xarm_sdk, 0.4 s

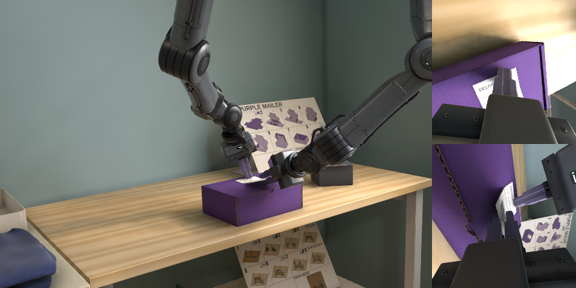R 355 -20 103, 89 16 -42, 42 7 91, 9. L 453 -12 99, 17 -38 -91, -27 -90 33, 0. Base. Camera -827 675 450, 90 -41 -17, -42 -91 -4
right.set_servo_cartesian([355.2, -20.2, 102.7, 114.9, -0.1, 100.1])
right.set_gripper_position(79)
left.set_servo_cartesian([453.3, -12.4, 99.3, 159.9, -14.8, -11.2])
left.set_gripper_position(0)
base.move(0.0, 0.0, 0.0)

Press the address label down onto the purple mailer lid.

right.set_servo_cartesian([339.8, -23.7, 113.4, 115.0, 0.0, 100.0])
right.set_gripper_position(84)
left.set_servo_cartesian([453.3, -12.5, 95.5, 160.0, -15.0, -11.0])
left.set_gripper_position(1)
base.move(-0.1, 0.0, 0.0)
